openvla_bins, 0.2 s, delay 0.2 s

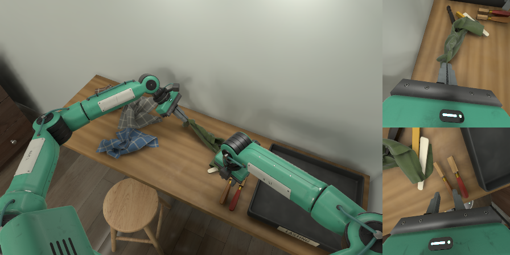R 132 181 922, 0 60 80, 73 55 -41, 32. L -29 -38 1090, 64 62 46, -42 78 -47, 2. Base. Camera 927, 0 -60 -80

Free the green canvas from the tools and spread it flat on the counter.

137 109 139 128 143 149 76 128 128 128 128 128 128 0 128 128 128
